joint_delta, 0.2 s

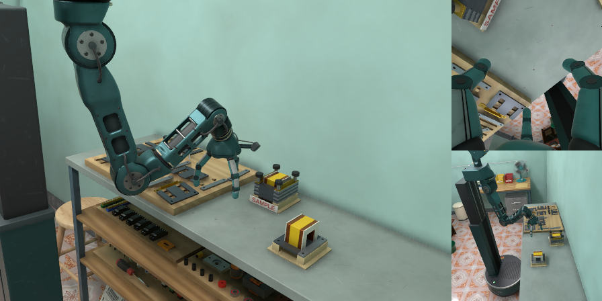R joints 16 8 123 21 -96 154, 438 -61 111, 1 -1 -100, -94 -33 0, 135, tips 0 -76 153, 66 38 153, -66 38 153. Torso joints 744. Base. Camera -315 -943 665, 61 71 -36, 77 -64 5

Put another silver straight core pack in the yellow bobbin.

R425476522552475444509t500494500i503502500m497502500 B500500500
